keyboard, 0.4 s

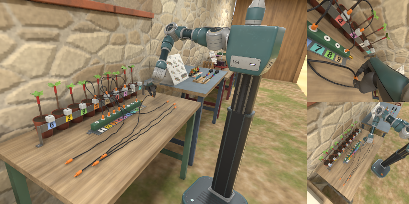R 22 443 1247, 27 93 25, -64 -2 77, 1, tips 15 36 124, 16 60 125, 7 45 63, -10 43 56, -22 42 51. Base. Camera 558, 2 37 93, 100 -6 0

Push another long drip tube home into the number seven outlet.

> a56 r40 s15 k13 e14 j21 x1
